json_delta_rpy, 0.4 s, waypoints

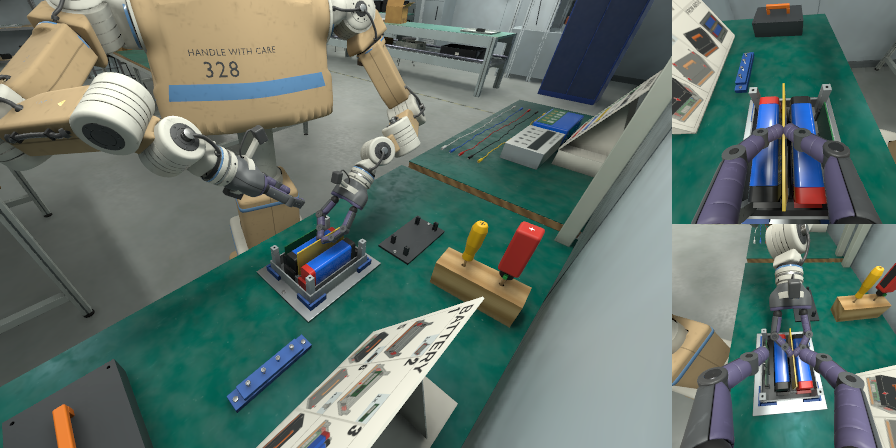R 351 -3 242, -19 74 -64, 97 26 0, 35, tips 0 -26 146, 0 26 147. L 358 63 114, 29 -71 -64, -93 -37 -2, 0, tips 0 7 145, 0 -7 146. Base. Camera 845 -132 578, -70 33 -63, 41 91 2

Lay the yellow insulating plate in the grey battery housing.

{"right": {"position": {"x": -0.1, "y": 0.0, "z": 0.0}, "grip": 0.28, "thumb": {"thumb_x": 0.0, "thumb_y": 0.1, "thumb_z": 0.0}, "index": {"index_x": 0.0, "index_y": 0.1, "index_z": 0.0}}, "left": {"position": {"x": 0.0, "y": -0.4, "z": -1.8}, "rotation": {"roll": 0.0, "pitch": 0.0, "yaw": 0.3}, "thumb": {"thumb_x": 0.0, "thumb_y": -12.1, "thumb_z": -6.2}, "index": {"index_x": 0.0, "index_y": 17.4, "index_z": -9.1}}, "base": {"forward": 0.0, "left": 0.1, "turn_left": 0.0}}
